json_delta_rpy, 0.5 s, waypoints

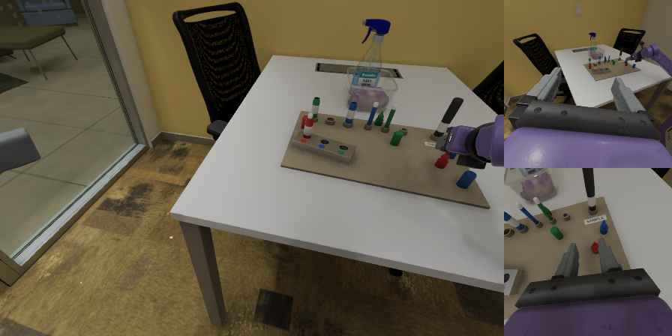R 433 -594 810, 64 -52 -57, -63 -77 0, 38. L 377 138 1024, 57 -82 -8, -81 -55 -20, 94. Base. Camera 131 -25 1126, 73 -22 -65, -29 -96 0

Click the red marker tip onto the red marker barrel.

{"right": {"position": {"x": -4.4, "y": -13.2, "z": -6.0}, "rotation": {"roll": 0.0, "pitch": 0.1, "yaw": -1.5}}, "left": {"position": {"x": 0.1, "y": 0.2, "z": -0.2}}}
